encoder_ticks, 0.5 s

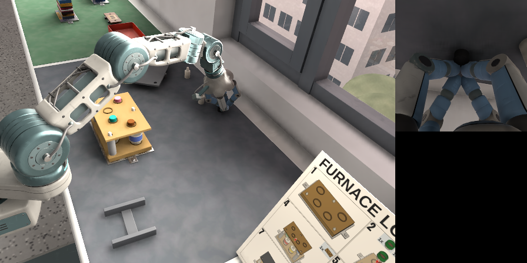R joints 30 -47 55 53 5 47 -47, 810 74 23, 41 6 -91, 45 85 26, 8, tips 0 -15 155, 13 0 155, 0 12 155, -12 0 155. Torso joints 586. Base. Camera 245 -673 667, 40 65 -64, 88 -48 6
2393,1513,2674,2655,2108,2583,1510,8,0,-15,155,13,0,155,0,12,155,-12,0,155,586,0,0,2048

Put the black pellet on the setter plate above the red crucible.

2481,1403,2599,2789,2113,2527,1530,9,0,-15,156,14,0,155,0,12,156,-12,0,155,587,0,0,2048
